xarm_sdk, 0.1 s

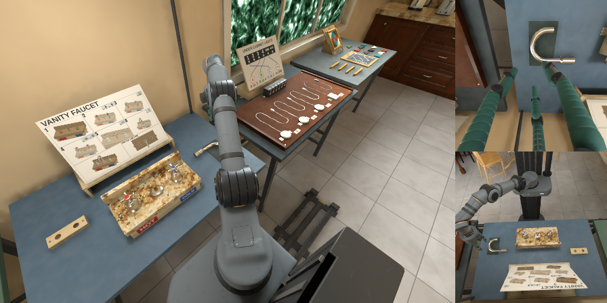R 606 -387 171, 3 -3 -100, -68 74 -5, 63. Base. Camera -3 114 808, 49 -46 -74, -69 -73 0
arm.set_servo_cartesian([606.2, -387.0, 171.3, -177.3, 0.1, -137.4])
arm.set_gripper_position(416)
base.move(0.0, 0.0, 0.0)

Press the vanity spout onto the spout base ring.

arm.set_servo_cartesian([606.1, -386.1, 168.4, -177.5, 0.1, -137.4])
base.move(0.0, 0.1, 0.0)
